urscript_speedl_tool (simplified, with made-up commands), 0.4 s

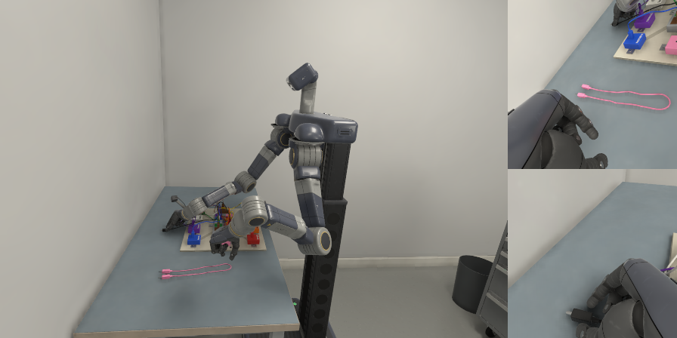R -389 664 1214, -60 79 -15, -24 0 97, 11, tips 15 28 124, 15 65 126, 7 44 74, -10 40 66, -21 39 59. L -60 520 788, 6 99 12, 88 0 -48, 9, tips 14 -30 124, 15 -64 125, 6 -44 74, -10 -40 66, -21 -39 60. Base. Camera 1485, 1 27 96, 100 -5 0

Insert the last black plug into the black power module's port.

right: speedl(in_tool([-0.010, 0.001, 0.018, 0.00, 0.00, 0.00]), a=5)
right: rq_move(226)
right: set_thumb([0.000, 0.000, 0.000])
right: set_index([0.000, 0.000, 0.000])
right: set_middle([0.000, 0.000, 0.000])
right: set_ring([0.000, 0.000, 0.000])
right: set_little([0.000, 0.000, 0.000])
left: speedl(in_tool([0.001, 0.001, 0.000, 0.00, 0.00, 0.00]), a=5)
left: rq_move(231)
left: set_thumb([0.000, 0.000, 0.000])
left: set_index([0.000, 0.000, 0.000])
left: set_middle([0.000, 0.000, 0.000])
left: set_ring([0.000, 0.000, 0.000])
left: set_little([0.000, 0.000, 0.000])
set_base([0.000, 0.000, 0.000])
